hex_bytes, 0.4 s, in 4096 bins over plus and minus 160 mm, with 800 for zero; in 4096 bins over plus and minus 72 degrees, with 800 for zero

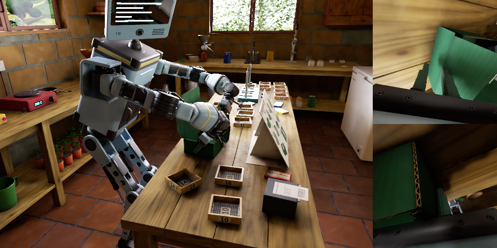R 43 615 1199, -52 83 20, -47 -8 -88, 12. L 187 562 1456, -38 79 -48, -34 -60 -72, 26. Base. Camera 1406, -1 37 93, 100 2 0

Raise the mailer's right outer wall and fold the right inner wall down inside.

800800800800800800E928139458DE7A87FC807614800800800
